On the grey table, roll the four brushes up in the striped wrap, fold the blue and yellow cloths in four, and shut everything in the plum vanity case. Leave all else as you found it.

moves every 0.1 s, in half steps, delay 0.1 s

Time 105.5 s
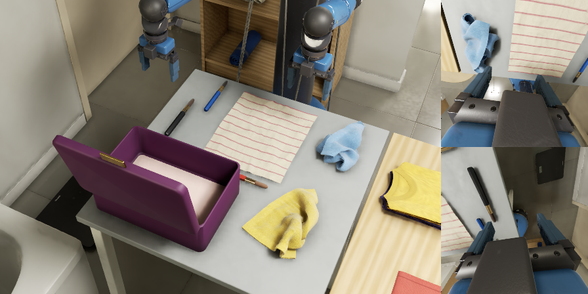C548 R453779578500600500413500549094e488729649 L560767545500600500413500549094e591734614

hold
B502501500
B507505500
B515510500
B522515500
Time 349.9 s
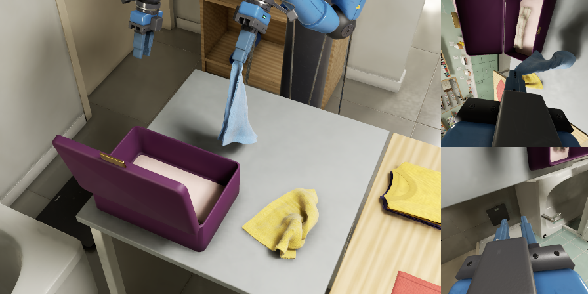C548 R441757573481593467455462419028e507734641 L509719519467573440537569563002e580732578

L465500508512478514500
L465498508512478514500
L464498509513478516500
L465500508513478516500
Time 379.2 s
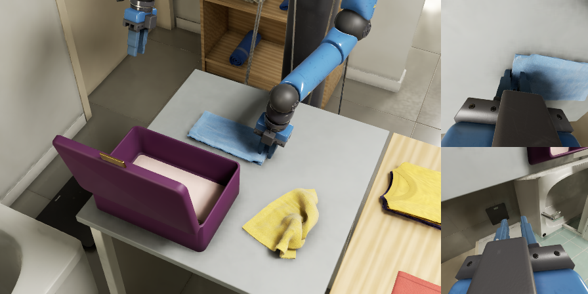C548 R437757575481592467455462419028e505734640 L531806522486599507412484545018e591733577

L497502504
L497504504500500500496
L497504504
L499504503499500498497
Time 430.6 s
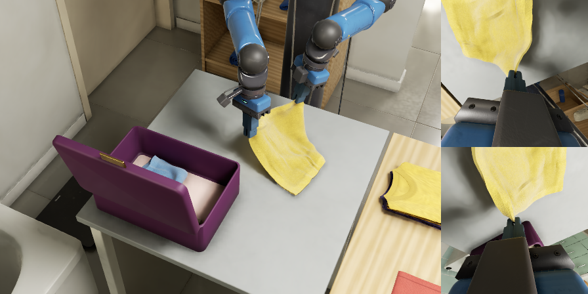C548 R518777515499599483566488426004e510726603 L553774543478597499447489584003e614731607

R456456515491532500500 L488464475483522498500
R456456515490534499500 L484464472483522498500
R456456515492534498500 L481464470482522496500
R457456513490532499500 L479464466482524496500
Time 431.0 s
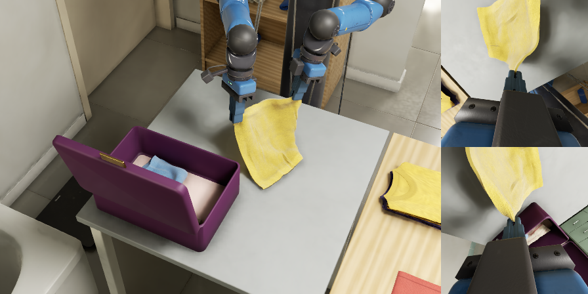C548 R508767518494597477545482413004e507728609 L550766537478597490462501593003e612732603

R457458513490532499500 L476464465482524496500
R459460514489532497500 L473464465483524494500
R461460513488532495500 L471462464482526492500
R461462513488532495500 L470462462480528493500
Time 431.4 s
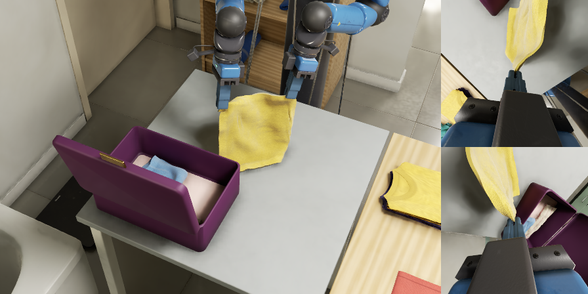C548 R499758521490595471522474406004e505730612 L544758529479596480481516597003e607733596

R461462513488530495500 L469464460480526493500
R463464512488530495500 L466464459481526490500
R465464511485530494500 L464464460481528490500
R465464511485530494500 L463466459481528490500
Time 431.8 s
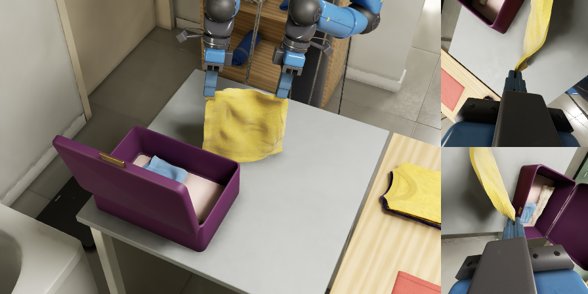C548 R490750524486593465499464407004e503731615 L537749520480594471503530595003e599734587

R467464511487530493500 L465466458479526491500
R467464511487530493500 L466464459480526493500
R466466512488530495500 L467464461482526492500
R467468511488526495500 L468468463483524491500
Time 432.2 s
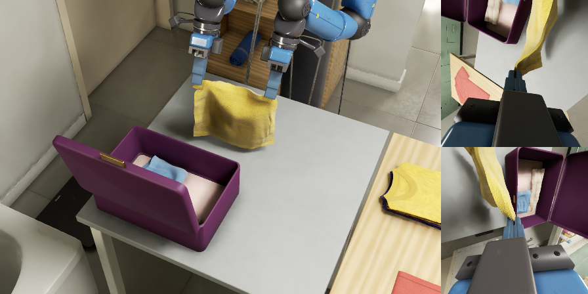C548 R483742526482589459476455414004e502731617 L529742511479590461524543587003e591734580

R473472508489522497500 L473472467484520493500
R480480505492516498500 L481478478488514495500
R488488502496510497500 L489488488494510497500
R497494502497506499500 L496494493
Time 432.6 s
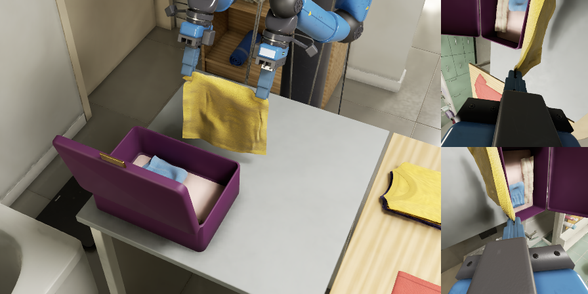C548 R477737528478587456463451422004e501731618 L524736505478587456538549578003e585732575

hold
R502500499500500500500
hold
hold
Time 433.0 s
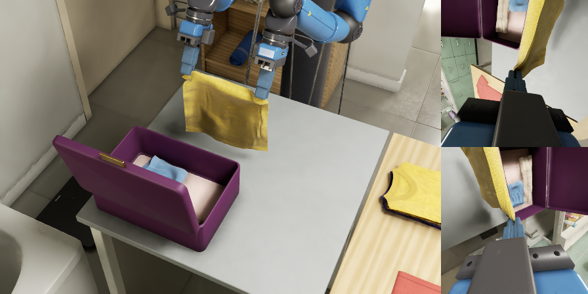C548 R477736528478587456461450422004e501731618 L524736505478587455539550578003e584732574

hold
hold
R501498502
hold
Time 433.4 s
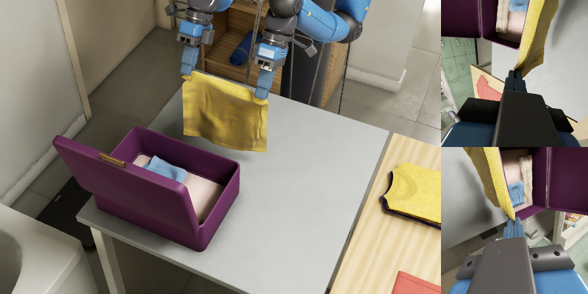C548 R477736528478587456461450422004e501731618 L524736504478587455539550578003e584732574

hold
hold
hold
hold
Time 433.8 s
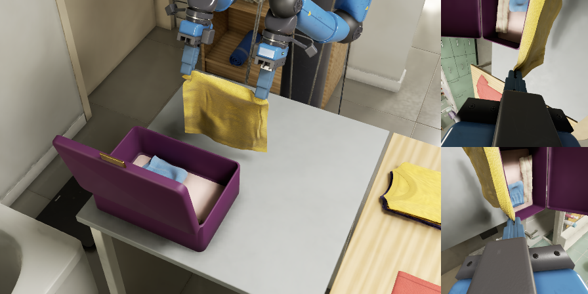C548 R477736528478587456461450422004e501731618 L524736505478587455539550578003e584732574

hold
hold
hold
hold
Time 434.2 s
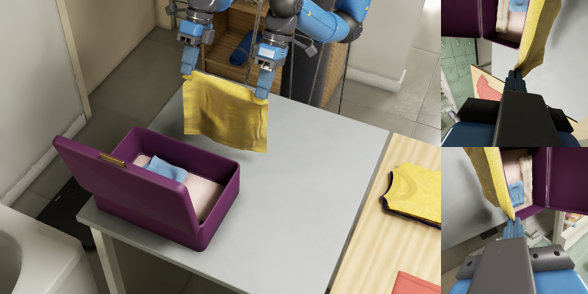C548 R477736528478587456461450422004e501731618 L524736505478587455539550578003e584732574

hold
hold
hold
hold
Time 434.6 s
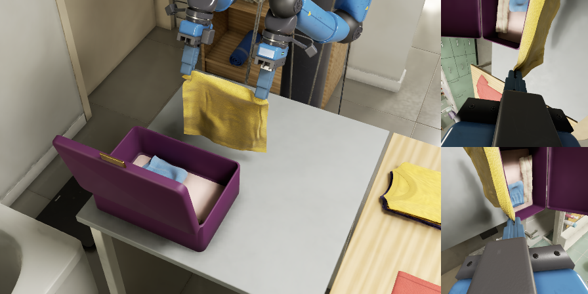C548 R477736528478587456461450422004e501731618 L524736505478587455539550578003e584732574

hold
hold
hold
hold
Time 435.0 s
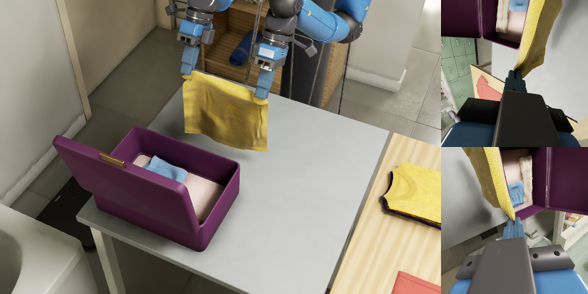C548 R477736528478587456461450422004e501731618 L524736505478587455539550578003e584732574

hold
hold
hold
R497504495 L497504495
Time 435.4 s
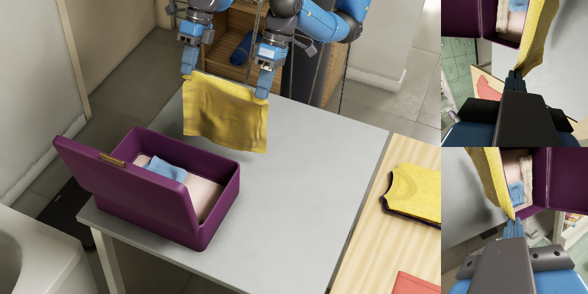C548 R477736528478587456461450422004e501731618 L524736505478587455539550578003e584732574

R493510488502500499500 L493510488502500499500
R487518477503500498500 L489518476503500498500
R483528470505500497500 L486528471505500497500
R490536483507500496500 L493536483507500496500
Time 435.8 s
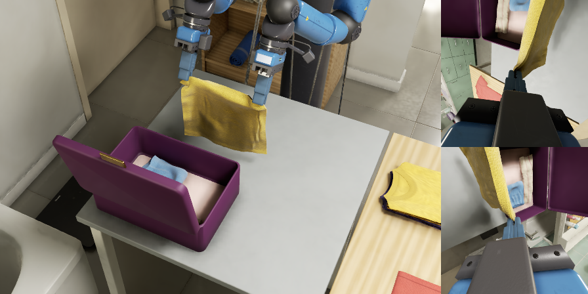C548 R475739524479588457461452421004e501731616 L522739501479588457539548579003e583732572

R503540505509500495500 L502540503507500496500
R514534529507500496500 L515534526507500496500
R522526543505500497500 L524526544507502496500
R525522548505500497500 L526524550507502496500
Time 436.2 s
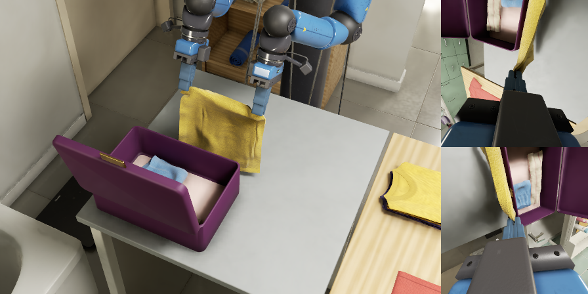C548 R476748526481591462460458419004e500731617 L523747503482591462540542581003e584732573

R525526548507500496500 L524526546507500496500
R522532543509502495500 L522532543507500496500
R520536539510502497500 L521534538507500496500
R519536538510500497500 L520538537507500496500
